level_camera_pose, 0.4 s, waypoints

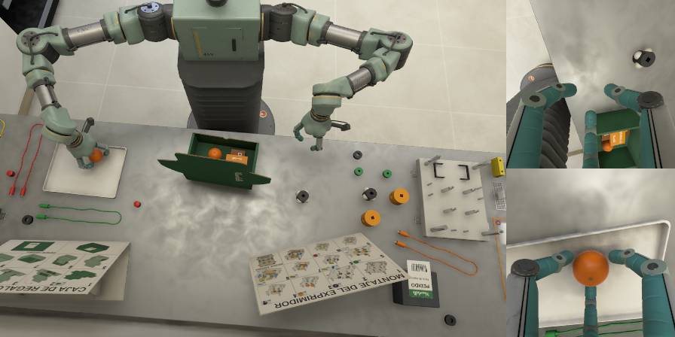R -571 1119 401, 0 100 0, 70 0 -72, 56, tips 0 -35 147, 32 18 146, -32 18 146. L 218 989 417, -1 99 -14, 27 -13 -95, 44, tips 0 30 147, 26 -15 147, -26 -15 147. Base. Camera 1149, 2 95 30, 100 -2 0
R357780350500600500570500428056t500500500i500500500m500500500 L554747354499599486527487405044t500500500i500500500m500500500 B500500500

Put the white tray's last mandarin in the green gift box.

R357780350500600500570500428034t500505500i495497500m505497500
